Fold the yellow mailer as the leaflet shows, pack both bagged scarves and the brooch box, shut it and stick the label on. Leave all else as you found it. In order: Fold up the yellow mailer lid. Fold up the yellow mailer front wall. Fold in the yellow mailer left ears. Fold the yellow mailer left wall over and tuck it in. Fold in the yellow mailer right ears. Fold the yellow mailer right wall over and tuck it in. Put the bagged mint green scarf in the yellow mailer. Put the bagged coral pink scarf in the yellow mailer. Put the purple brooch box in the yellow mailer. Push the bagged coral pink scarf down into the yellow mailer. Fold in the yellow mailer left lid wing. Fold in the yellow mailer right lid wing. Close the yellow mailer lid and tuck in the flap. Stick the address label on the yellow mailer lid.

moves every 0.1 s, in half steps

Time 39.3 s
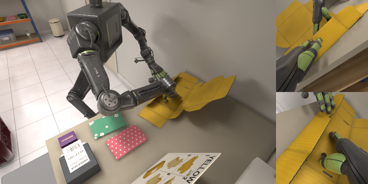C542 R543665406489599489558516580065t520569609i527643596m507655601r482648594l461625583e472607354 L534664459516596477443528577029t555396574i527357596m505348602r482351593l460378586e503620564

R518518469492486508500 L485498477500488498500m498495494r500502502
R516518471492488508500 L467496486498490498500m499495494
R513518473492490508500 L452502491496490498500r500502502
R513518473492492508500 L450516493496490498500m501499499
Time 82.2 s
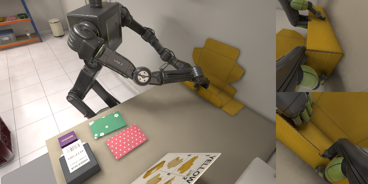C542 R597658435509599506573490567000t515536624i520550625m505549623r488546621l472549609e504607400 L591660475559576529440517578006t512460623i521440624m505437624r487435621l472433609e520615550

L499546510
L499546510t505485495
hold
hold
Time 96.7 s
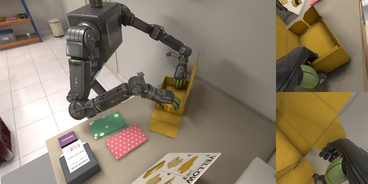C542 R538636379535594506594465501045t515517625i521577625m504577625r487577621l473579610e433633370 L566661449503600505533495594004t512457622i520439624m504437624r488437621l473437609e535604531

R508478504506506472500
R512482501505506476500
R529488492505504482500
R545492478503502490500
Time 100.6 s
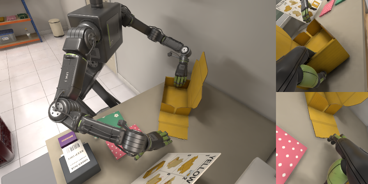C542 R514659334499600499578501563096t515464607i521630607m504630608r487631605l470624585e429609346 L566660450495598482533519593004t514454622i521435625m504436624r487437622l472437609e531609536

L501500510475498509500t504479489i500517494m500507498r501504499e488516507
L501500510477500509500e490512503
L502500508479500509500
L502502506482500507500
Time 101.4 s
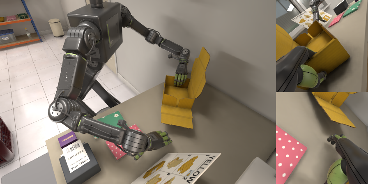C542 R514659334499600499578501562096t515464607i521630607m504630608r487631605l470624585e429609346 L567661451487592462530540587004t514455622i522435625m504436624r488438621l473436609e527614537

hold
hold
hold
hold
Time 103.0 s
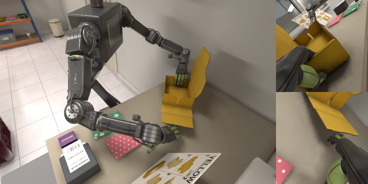C542 R527662344499600499576502565096t515464607i521630607m504630608r487631605l470624585e441613349 L567661452487591462530541586004t514455622i522436625m504436624r488438621l473437609e527614537

R504506544500492500500
R502502534500492500500 Lt500480490i498518493m500507497r501504499l500501500
R501498522500494498500
R499498512
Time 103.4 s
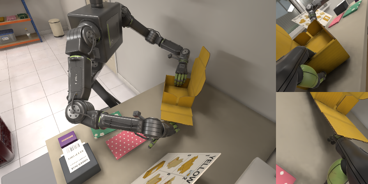C542 R528663350499600499573502569096t515464607i521630607m504630608r487631604l470624585e441615350 L567661452487591461530541586004t513455622i520436625m504437624r488438621l473437609e527614537

hold
hold
L490490493510498497500t500485493i501513496m501505498r500503499
L481482485520494493500t500495498i500505499m500502499r500501500
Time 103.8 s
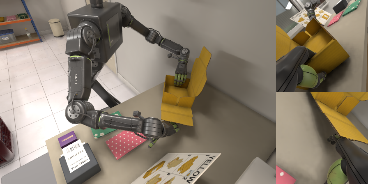C542 R528663351499600499573501569096t515464607i521630607m504630608r487631604l470624585e441615350 L566660451489594466530535589004t513455622i520436625m504436624r488438622l473437609e527613538

L479480483522492493500t500501500i500499500m500499500r500499500l500499500
L479486487522492493500t500503500i499497500m500497500r500497500l500496500
L483488489522494493500t500504500i499495500m500495500r500495500l500494500
L483490489524494493500t501525501i500481500m500485500r500484500l500487500
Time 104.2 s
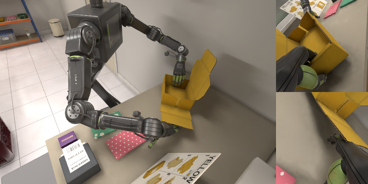C542 R528663351499600499573501569096t515464607i521630607m504630608r487631605l470624585e441615350 L562657448496598483526517595014t512461622i519431625m504432625r488433622l473432609e530609540

L483492489524492493500t503540501i501471500m500478501r500477500l500478500
L485494489522492495500t503547500i501472500m500470501r500467500l499473497
L491494487518496497500t502536497i501471495m500467497r500475499l499472491
L495494488514498497500t500520497i501484497m500479498r500483498l500481491
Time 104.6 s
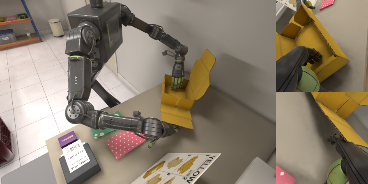C542 R528663351499600499573501569096t515464607i521630607m504630608r487631605l470624585e441615350 L560656446500600499522501598096t515511623i520394623m504395624r488399622l472399604e533605536

R500498506500496500500 L497496488510496497500i501493498r500489498l500490494
R499498510500492500500 L495496488510496499500l500495497
R499498510500492500500 L497498490510498499500l499497498
R499498510500492500500 L498502492508498498500
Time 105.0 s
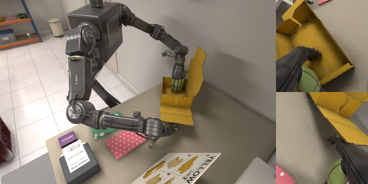C542 R528663352499600499569501572096t515464607i521630607m504630608r487631605l470624585e442615351 L560656443501600507519493598096t515515622i521391622m504391624r488390620l472393601e535603532

R499498510500492500500 L498510498e505496488
R499498510498494500500 L496518502502500500500
R500498508498496500500 L496524504
L496528504
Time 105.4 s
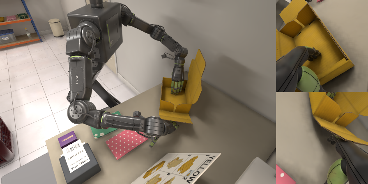C542 R528664353499600498566502575096t515464607i521630607m504629608r487631604l470624585e443615351 L559660443502600508519492598096t515515622i521391622m504389623r488390620l472393601e535603531

L494530504
L494530504
Rm500502499 L496520504m501502501
hold
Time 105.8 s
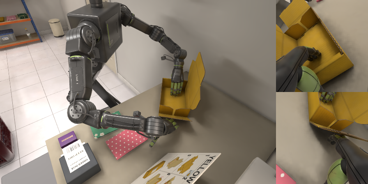C542 R528663353499600498566502575096t515464607i521630607m504630609r487631604l470624585e443615351 L559662442502600505519494598096t515515622i521391622m504391623r488390620l472393601e534605530

L496518506
hold
R500494502502498500500t500504504i500493506m500494505r500493506l502494506 Lm500500502
R504484506504490498500t500512510i500487510m500488510r500487510l502489511
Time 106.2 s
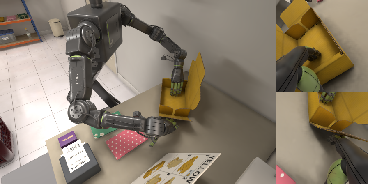C542 R528663353499600499565501576096t515466609i521626610m503627611r487628608l471620590e444615351 L559662442502600505519495598096t515515622i521391622m504391623r488390620l472393601e534605531

R509474511504480494500i500487510m500488510r500487510l502488511 Lm500499503
R509472511506476494500t500510507i500487509m501488509r500487509l500488509 L496518508
R506474508508476494500t500506503i500488507m501487507r500488508l500487508
R507474512508482494500t500504502i500488507m501487505r500488506l500488507
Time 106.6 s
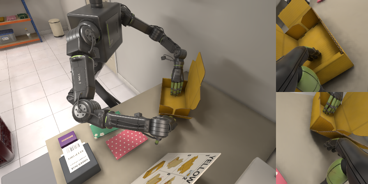C542 R530657355503600505551494586096t515478618i521610622m504609624r487611620l473599605e448614351 L559662442502600504519496598096t515515622i521391622m504391624r488390620l472393601e534605531

R511472519508486494500t500504502i500488505m500488503r500487503l500489505
R513472521508488496500t500506503i500489502m500490501r500487501l500488503
R513474521508488496500t500508504i500491501m500488500r500488500l500490502
R511474521508490496500t500511505i500489500m500489500r500488500l500493501 Lm500499501
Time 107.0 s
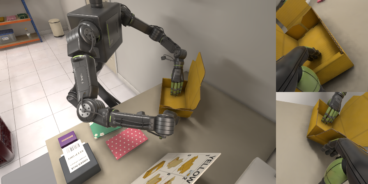C542 R533652360505599511543487589093t515486622i521596625m504593625r487594622l473585609e453614351 L559662442502600504519496598096t515515622i521391622m504391624r488390620l472393601e534605531

R509474521508492496500t500511503i500488500m500488500r500488500l500495500
R509474521508494494500t500510502i500489500m500488500r500488500l500495500
R509472523508494494500t500510501i500489500m500490500r500489500
R509466527510492497500t500512500i500495500r500495500 Lm500499501
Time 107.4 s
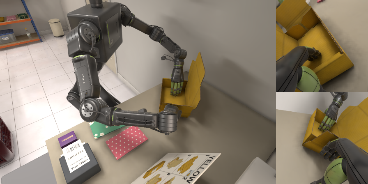C542 R535646365508598518538480591065t515499625i521581626m504578626r487580622l473580609e455614352 L559662442502600504519496598096t515515622i521391622m504391624r488390620l472393601e534605531

R510462529512492497500t500510500i500495500r500496500
R512468537514492495500t500509500i500497500 Lm500498501
R510476543514494493500t500510500
R504486528508498496500t500502500i500498500m500499500
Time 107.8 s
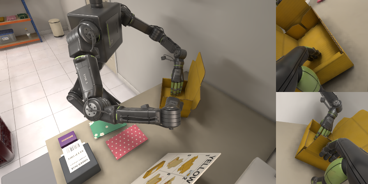C542 R538640373511595528532470590050t515512625i521578626m504577626r488577622l473580609e458615354 L559662442502600504519496598096t515515622i521391622m504391624r488390620l472393601e534605531

Rt501511499i500492499m500496499
R500500502502500500500t501521496i500487497m500494498
R500500500t501521496i500489498
Rt499496501i500507501m500505501
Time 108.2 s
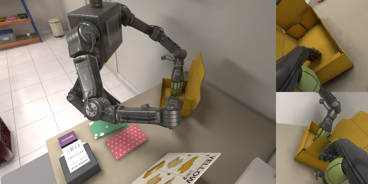C542 R538640373511595529532469589022t516531622i521566623m504571624r488577622l473580609e459615354 L559662442502600504519496598096t515515622i521391622m504390624r488390620l472393601e534605531

Rm500507502
Rm500508502
R500500500t500495500
Rm500503500
hold
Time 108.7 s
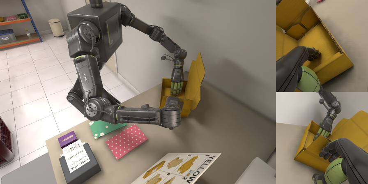C542 R538640373511595529532469589046t515517624i521577625m504579626r488577622l473580609e459615354 L559662442502600504519496598096t515515622i521391622m504390624r488390620l472393601e534605531

Rm500501500
hold
Rm500499500
R503498514504498498500
R508496534516496495500
R511502551523496491500m500500499 Lm499499501
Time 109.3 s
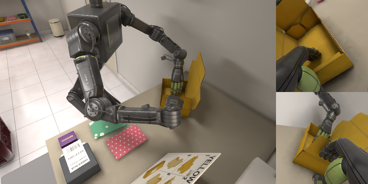C542 R539640376512593534530464588045t515517624i521577625m504577626r488577622l473580609e460617356 L559662442502600504519496598096t515515622i521391622m504390624r488390620l472393601e534605531

R511512557523496491500
R509518551518496495500
R506520538510496499500
R504518532i501507501m500500501
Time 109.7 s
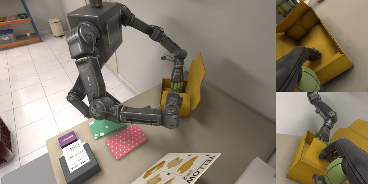C542 R541643387515587547526451583043t515517624i520571624m504578625r488577622l473580609e461622361 L559662442502600504519496598096t515515622i521391622m504391624r488390620l472393601e534605531

R504516528502498500500i501508501
R503512520i501507501
R502506508m500499500 Lm500498502
R500502502i500499500
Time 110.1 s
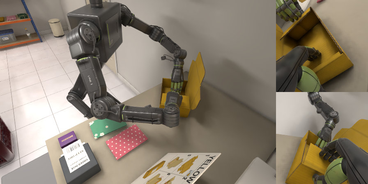C542 R542645391514586548525450583046t515517624i521580626m504576625r488577622l473580609e462623363 L559662442502600504519496598096t515515622i521391622m504390623r488390620l472393601e534605531

Ri500497500 Lm500499502
Rm500501500
R500506502494498500500
R504512504488496501500 Lm500499501
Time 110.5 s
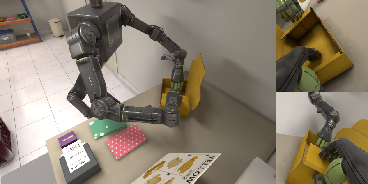C542 R542646391514587547525451584045t515517624i521577626m504576625r488577622l473580609e462623363 L559662442502600504519496598096t515515622i521391622m504390624r488390620l472393601e534605531

R506516504484496505500m500501501
R506516504482496505500m500501501
R506516506480496505500m500501501
R506514506480498507500
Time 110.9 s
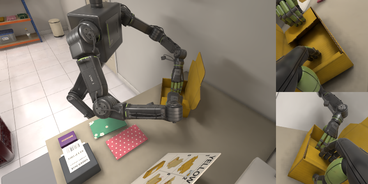C542 R543649391510593535523463590045t515517624i521577626m504578625r488577622l473580609e464622363 L559662443502600504519496598096t515515622i521391622m504390624r488390620l472393601e534605531

R506514506478498507500
R506514506478498505500
R508518504476498505500m500499500
R508526504472496506500 Lm500499501
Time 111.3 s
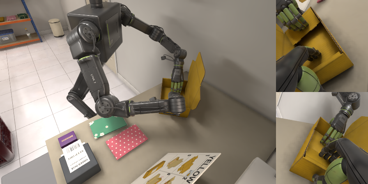C542 R544653392505598519523480595046t515516624i521577626m504578626r488577622l473580609e467620363 L559662443502600504519496598096t515515622i521391622m504390624r488390620l472393601e534605531

R510526505474496507500
R508520502480498505500i499499499m500498500
R508516500484500503500
R508514500486502503500t500501500 Lm500500501
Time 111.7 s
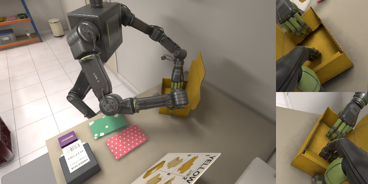C542 R546658392501600503522497598046t515516624i521577625m504577626r488577622l473580609e471619364 L559662443502600504519496598096t515515622i521391622m504390624r488390620l472393600e534605531

R506510500490502501500
R502504500496500500500t500502500
Lm500500501
Ri501500501
hold
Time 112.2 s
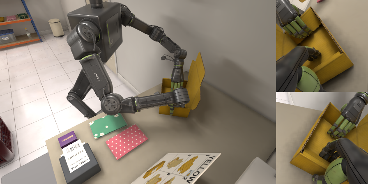C542 R547659392500600498522502598045t515516624i521577625m504577626r488577622l473580609e472618364 L559662443502600504519496598096t515515622i521391622m504390623r488390620l472393600e534605531

R500500496t501512499i500495500m500496499r500494500l500494500
R500500492t502524495i499488498m500493498
R503500490t503532490i499483496m500490497 Lm499501501
R505498490502500500500t502528491
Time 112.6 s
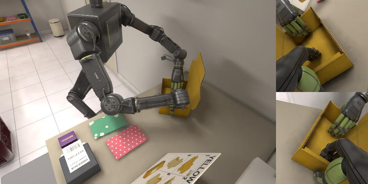C542 R547660389500600498522502597025t517529623i520567624m504569623r488572622l473574609e472618364 L559662442502600504519496598096t515515622i521391622m504391623r488390620l472393600e534605531

R504496494t501527491i500486497m500492499r500495500l500495500
R506496496i500486496m500493499r500495500l500494500 Lm500499502
R506496494502500498500i500484496m500492499r500495500
R506496492t500524491i499484495m500491498r500495499l500496500
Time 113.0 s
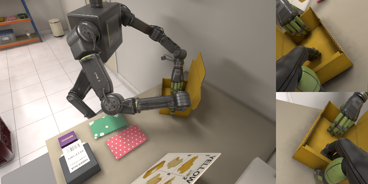C542 R548660388500600500522500598021t517531623i521567624m504568624r487568622l473568609e473618364 L559662443502600504519495598096t515515622i521391622m503390623r488390620l472393600e534605531

R507496490t500525491m500490498r500495498l500497500
R504496494502500498500i499484495r500494498l500497500
Rt500525490i500484495m500490497r501495499l500497500 Lm502502502
R502494500504502498500 Lm502502502
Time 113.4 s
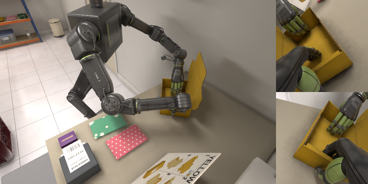C542 R548660387500600501522499598012t516535622i520561623m504563624r488564621l473564609e473617364 L559662442502600504519496598096t515515622i521391622m503389623r488390620l472393600e534605531

Rt500524491i500486496m501492498l500497500 Lm502502502
R502492504504500498500m501492498r500497499 Lm502502502
R502492504i500488496l500498500 Lm502502502
R502492506504500498500t500522491i500489496m500493498l500497500
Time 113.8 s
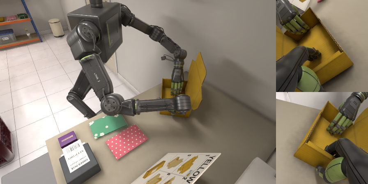C542 R548660386501600503522497597004t516539622i521557623m505559623r488561620l472562609e473617363 L559662442502600504518496598096t515515622i521391622m504390624r488390620l472393600e534605531

R502492506506500498500i499488496l500497500
R502492506506500498500t500523490m500492497
R502492506506500498500t500524489i499488495l501497499
Ri500488495
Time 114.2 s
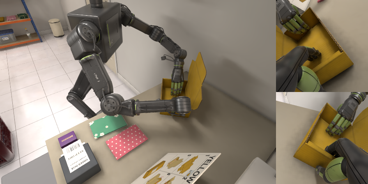C542 R548659386501600507522493597004t516538623i520557624m504558624r488561620l472560609e472618363 L559662442502600504518496598096t515515622i521391622m504390624r488390620l472393600e534605531

R504490506506500496500 Lm502502502
R504490506506500496500
Rm500492496l501498500 Lm502503501
hold
R502490506502500498500
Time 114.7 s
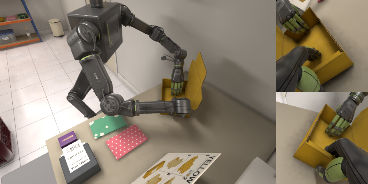C542 R548659386502600509522491597004t516538623i521556624m504558624r488561620l472561610e472618363 L559662442502600504518496598096t515515622i521391622m504390623r488390620l472393600e534605531

Lm502503502
hold
R504490506501500490500t499521491i499491496m501493496l501497499
R504492506499502474500t499518493i499492497m501494497r500500501
R504492506496504464500t499516494i500493497
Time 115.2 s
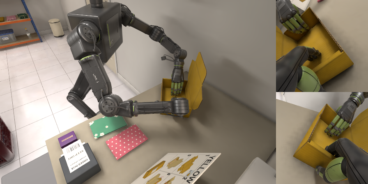C542 R548659386510599509521489597004t516538623i520556624m505558624r488561620l472561610e469619363 L560662442502600504518495598096t515515622i521391622m504390623r488390620l472393600e534605531

R504492506496504462500t498515495i500494498l501498499
R506494504496504460500t498514495i500495498m500495497r500499500 Lm503503503
R506496504496504460500m500495498
R504498504496504460500i500496499l501498499
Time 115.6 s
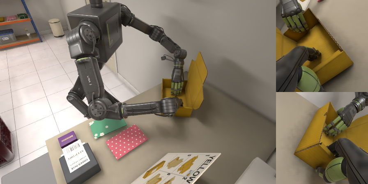C542 R549659387536593504521488597005t515536623i521556623m505557624r488561621l473561609e457624362 L560662442502600504518495598096t515515622i521391622m503391624r488390620l472393600e534605531

R506498502496504460500t498514495i500497499r500499500 Lm504503502
R506500502496504460500l501498499
R506500502496506458500l500498500
R506504502496504468500t498513495i499498499r500498499l500498500 Lm505502502
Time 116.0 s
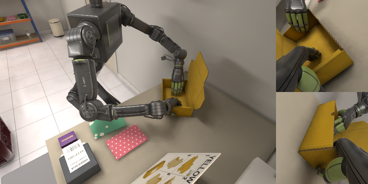C542 R551660387561579500519485597005t515536623i521555623m505558624r488561622l473563609e446629365 L560662442502600504518496598096t515515622i521391622m503391624r488390620l472393600e534605531

R504510500499502484500t499513496
R504516498i500498500m500495497l501497499
R504524498 Lm503503501
R504526498500500498500
